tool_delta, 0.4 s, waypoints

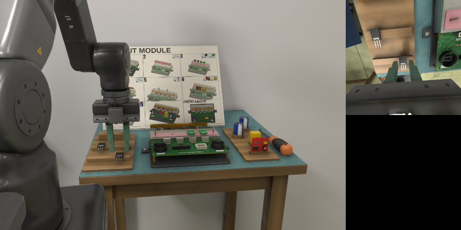R -138 312 710, 0 100 0, 100 0 9, 26. Base. Camera 360, 0 30 95, 100 0 0

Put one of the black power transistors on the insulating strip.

R501500517 B500500500
